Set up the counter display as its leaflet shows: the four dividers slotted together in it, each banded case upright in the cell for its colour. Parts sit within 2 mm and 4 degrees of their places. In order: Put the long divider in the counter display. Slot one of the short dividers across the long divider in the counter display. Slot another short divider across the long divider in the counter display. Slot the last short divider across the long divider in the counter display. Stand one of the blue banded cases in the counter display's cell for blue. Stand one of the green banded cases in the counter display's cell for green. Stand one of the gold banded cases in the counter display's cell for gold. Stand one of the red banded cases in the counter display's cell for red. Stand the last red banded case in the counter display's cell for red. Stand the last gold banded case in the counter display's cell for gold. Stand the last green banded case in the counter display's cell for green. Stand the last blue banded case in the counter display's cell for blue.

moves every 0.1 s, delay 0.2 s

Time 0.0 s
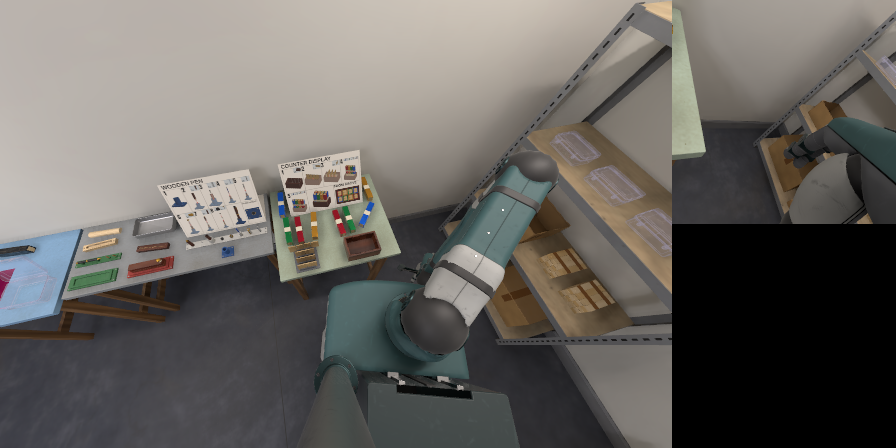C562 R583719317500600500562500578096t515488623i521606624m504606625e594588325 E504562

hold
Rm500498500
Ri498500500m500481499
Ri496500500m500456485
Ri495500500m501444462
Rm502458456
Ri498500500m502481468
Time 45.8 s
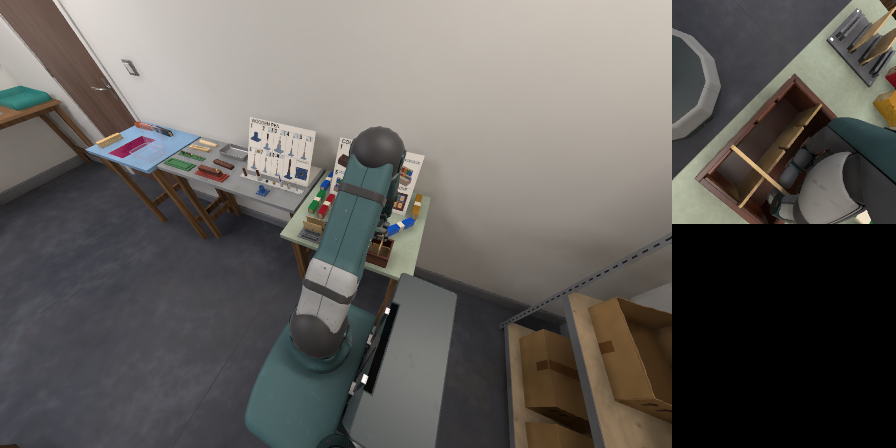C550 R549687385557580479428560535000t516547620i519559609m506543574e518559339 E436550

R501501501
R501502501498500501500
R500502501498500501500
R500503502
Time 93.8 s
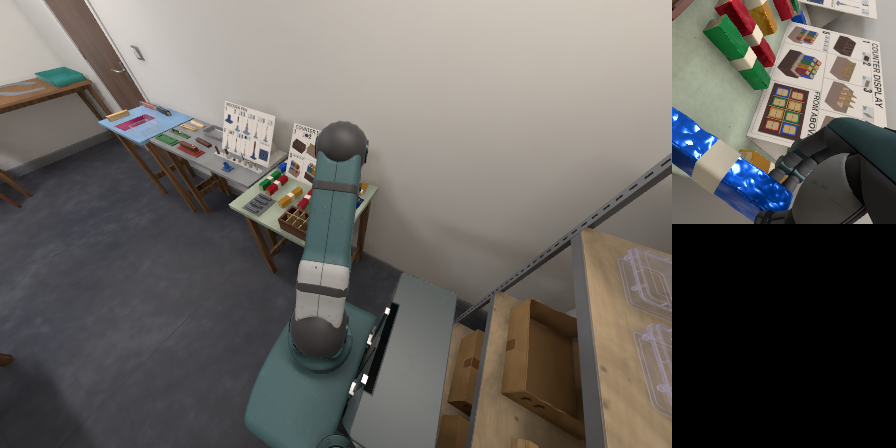C550 R523672430557576531448504585025t516525624i524565626m507566624e502556342 E436550

R517481464518494478500
R517481465518496477500
R517483467517498477500
R516485470515499478500
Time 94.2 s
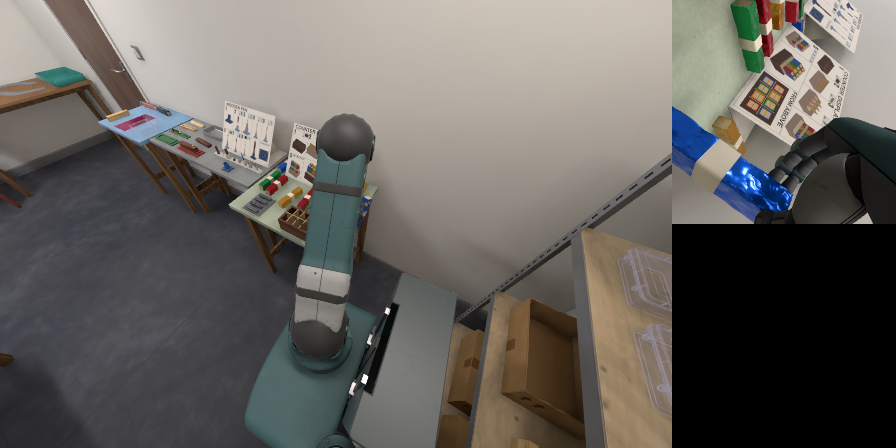C550 R530662416572544554440500580025t516525624i524565626m507566624e504552337 E436550

R513488476512501481500
R510492483509501486500
R507496490505501492500
R504499496502501496500
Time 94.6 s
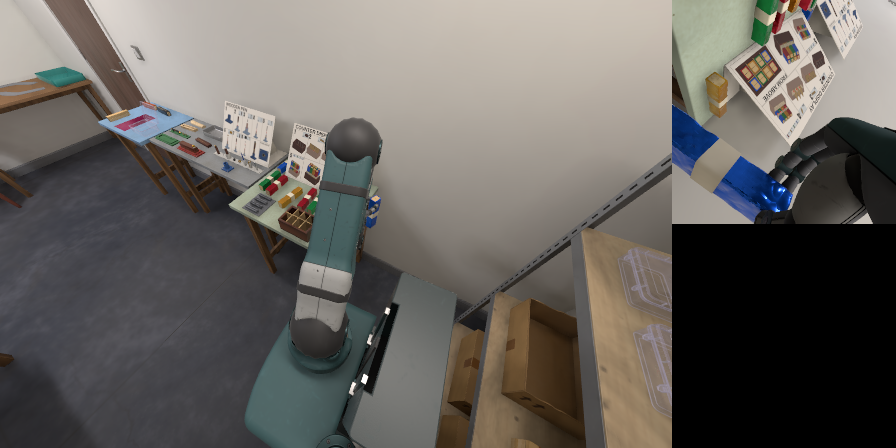C550 R534655406579514559440502580025t516525624i524565626m507566624e507556340 E436550

hold
hold
R501500500
R501500500501500500500
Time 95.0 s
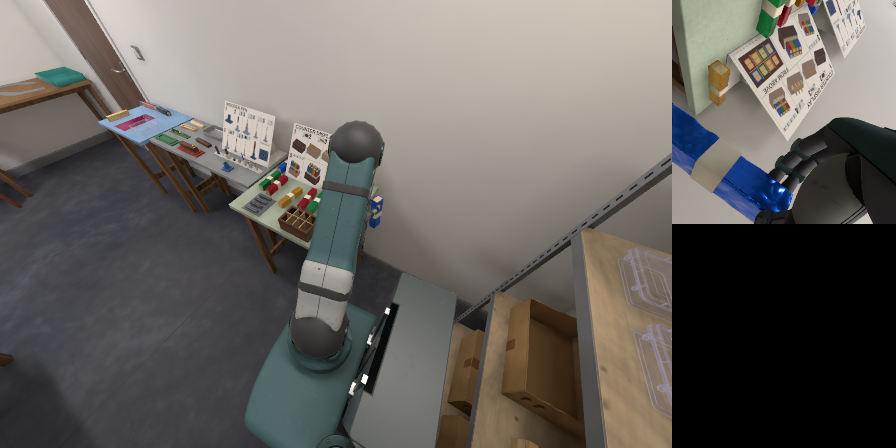C550 R535655405580510559440502580025t516525624i524565626m507566624e508557341 E436550

hold
R500500500 B500500504
B500500511
B501500521
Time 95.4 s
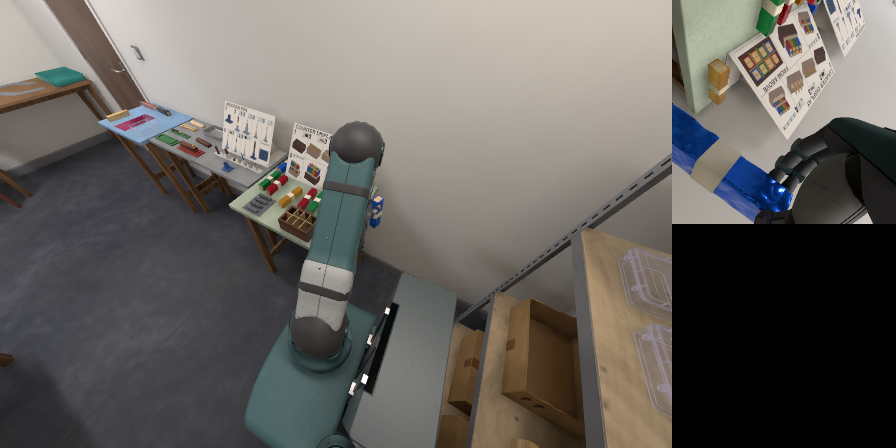C550 R536655405580509559441502580025t516525624i524565626m507566624e508557341 E436550

R499500500 B502500529
B502500537
B502500545
B502500552
